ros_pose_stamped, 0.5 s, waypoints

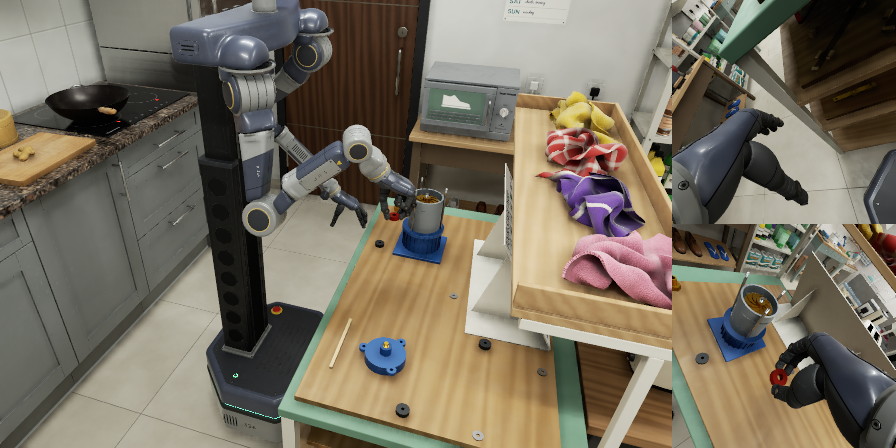R 434 -144 1008, 0 -1 -100, 84 54 0, 20, tips 14 28 125, 23 63 125, 6 62 125, -10 42 56, -22 42 51. L 190 288 669, 0 0 -100, -96 -29 0, 96, tips 15 12 123, 21 -106 124, 4 -106 125, -13 -107 122, -28 -104 102. Base. Camera 614 -1227 1655, -25 81 -53, 95 31 2
right_pose: {position: {x: 0.4343, y: -0.1435, z: 1.0081}, orientation: {x: 0.482, y: 0.876, z: -0.004, w: 0.003}}
right_gripper: {position: 0.0198}
right_thumb: {thumb_x: 0.0141, thumb_y: 0.0281, thumb_z: 0.1252}
right_index: {index_x: 0.0234, index_y: 0.0634, index_z: 0.1254}
right_middle: {middle_x: 0.0060, middle_y: 0.0623, middle_z: 0.1252}
right_ring: {ring_x: -0.0105, ring_y: 0.0421, ring_z: 0.0560}
right_little: {little_x: -0.0220, little_y: 0.0422, little_z: 0.0512}
left_pose: {position: {x: 0.1904, y: 0.2885, z: 0.6689}, orientation: {x: 0.805, y: -0.594, z: 0.000, w: 0.000}}
left_gripper: {position: 0.0960}
left_thumb: {thumb_x: 0.0150, thumb_y: 0.0120, thumb_z: 0.1231}
left_index: {index_x: 0.0211, index_y: -0.1057, index_z: 0.1242}
left_middle: {middle_x: 0.0040, middle_y: -0.1062, middle_z: 0.1253}
left_ring: {ring_x: -0.0126, ring_y: -0.1069, ring_z: 0.1215}
left_little: {little_x: -0.0282, little_y: -0.1044, little_z: 0.1022}
base: {forward: 0.0000, left: 0.0000, turn_left: 0.000}

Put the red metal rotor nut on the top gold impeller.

right_pose: {position: {x: 0.4734, y: -0.0459, z: 1.0680}, orientation: {x: 0.476, y: 0.880, z: 0.002, w: 0.000}}
right_gripper: {position: 0.0050}
right_thumb: {thumb_x: 0.0155, thumb_y: 0.0387, thumb_z: 0.1223}
right_index: {index_x: 0.0226, index_y: 0.0581, index_z: 0.1239}
right_middle: {middle_x: 0.0058, middle_y: 0.0588, middle_z: 0.1243}
right_ring: {ring_x: -0.0102, ring_y: 0.0420, ring_z: 0.0561}
right_little: {little_x: -0.0213, little_y: 0.0414, little_z: 0.0517}
left_pose: {position: {x: 0.1904, y: 0.2886, z: 0.6689}, orientation: {x: 0.805, y: -0.594, z: 0.001, w: 0.001}}
